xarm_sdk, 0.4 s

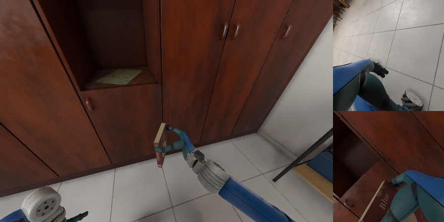R 466 16 646, 28 96 -4, 96 -28 0, 96, tips 15 -19 118, 21 105 124, 3 104 126. L 224 347 362, 29 -30 -91, 93 -14 34, 96, tips 15 12 123, 21 -106 124, 4 -106 125. Base. Head 0 34. Camera 140 1 999, 82 0 -57, 0 -100 0
right.set_servo_cartesian([466.5, 16.1, 645.6, -176.5, -87.9, 70.2])
right.set_gripper_position(850)
right.move_thumb(14.8, -19.2, 118.5)
right.move_index(21.0, 105.2, 124.4)
right.move_middle(3.4, 104.3, 125.6)
left.set_servo_cartesian([223.9, 346.5, 362.4, 159.4, 13.7, 76.5])
left.set_gripper_position(850)
left.move_thumb(15.2, 12.0, 123.1)
left.move_index(21.2, -105.6, 124.2)
left.move_middle(4.1, -106.2, 125.3)
base.move(0.0, 0.0, 0.0)
head.move(0.1, 34.4)

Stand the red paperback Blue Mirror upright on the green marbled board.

right.set_servo_cartesian([466.1, 16.5, 646.2, -177.1, -87.9, 70.8])
right.set_gripper_position(832)
right.move_thumb(15.5, -12.0, 120.4)
right.move_index(21.2, 92.1, 127.8)
right.move_middle(4.5, 99.1, 126.9)
left.set_servo_cartesian([223.8, 346.6, 362.3, 159.4, 13.6, 76.4])
base.move(45.8, 89.7, 8.5)
